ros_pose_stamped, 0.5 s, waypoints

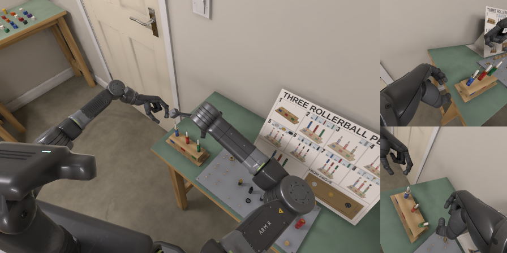R 549 -120 131, -3 2 -100, 100 9 -3, 16, tips 17 25 106, 17 68 107, 7 44 74, -10 41 65, -21 39 59. L 614 89 59, -37 -56 -74, -84 55 1, 30, tips 15 -25 124, 23 -69 125, 6 -69 125, -10 -40 66, -21 -39 60. Base. Camera 17 -259 868, 57 21 -79, 29 -96 -5
right_pose: {position: {x: 0.5489, y: -0.1200, z: 0.1315}, orientation: {x: -0.673, y: -0.740, z: 0.002, w: 0.016}}
right_gripper: {position: 0.0156}
right_thumb: {thumb_x: 0.0174, thumb_y: 0.0254, thumb_z: 0.1065}
right_index: {index_x: 0.0174, index_y: 0.0683, index_z: 0.1074}
right_middle: {middle_x: 0.0066, middle_y: 0.0439, middle_z: 0.0736}
right_ring: {ring_x: -0.0101, ring_y: 0.0409, ring_z: 0.0651}
right_little: {little_x: -0.0210, little_y: 0.0386, little_z: 0.0593}
left_pose: {position: {x: 0.6144, y: 0.0892, z: 0.0590}, orientation: {x: 0.446, y: -0.820, z: 0.168, w: 0.316}}
left_gripper: {position: 0.0298}
left_thumb: {thumb_x: 0.0150, thumb_y: -0.0245, thumb_z: 0.1239}
left_index: {index_x: 0.0233, index_y: -0.0693, index_z: 0.1251}
left_middle: {middle_x: 0.0058, middle_y: -0.0694, middle_z: 0.1248}
left_ring: {ring_x: -0.0099, ring_y: -0.0402, ring_z: 0.0664}
left_little: {little_x: -0.0210, little_y: -0.0393, little_z: 0.0599}
base: {forward: 0.0000, left: 0.0000, turn_left: 0.000}

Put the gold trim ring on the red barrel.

right_pose: {position: {x: 0.5298, y: -0.2314, z: 0.0896}, orientation: {x: -0.754, y: -0.657, z: -0.001, w: 0.006}}
right_gripper: {position: 0.0158}
right_index: {index_x: 0.0173, index_y: 0.0683, index_z: 0.1073}
right_middle: {middle_x: 0.0066, middle_y: 0.0440, middle_z: 0.0731}
right_ring: {ring_x: -0.0101, ring_y: 0.0399, ring_z: 0.0661}
right_little: {little_x: -0.0205, little_y: 0.0387, little_z: 0.0591}
left_pose: {position: {x: 0.6143, y: 0.0890, z: 0.0589}, orientation: {x: 0.446, y: -0.820, z: 0.168, w: 0.316}}
left_gripper: {position: 0.0302}
left_thumb: {thumb_x: 0.0152, thumb_y: -0.0243, thumb_z: 0.1239}
left_index: {index_x: 0.0235, index_y: -0.0693, index_z: 0.1250}
left_middle: {middle_x: 0.0058, middle_y: -0.0695, middle_z: 0.1249}
left_ring: {ring_x: -0.0099, ring_y: -0.0402, ring_z: 0.0665}
left_little: {little_x: -0.0216, little_y: -0.0393, little_z: 0.0601}
base: {forward: -0.0001, left: 0.0000, turn_left: 0.000}
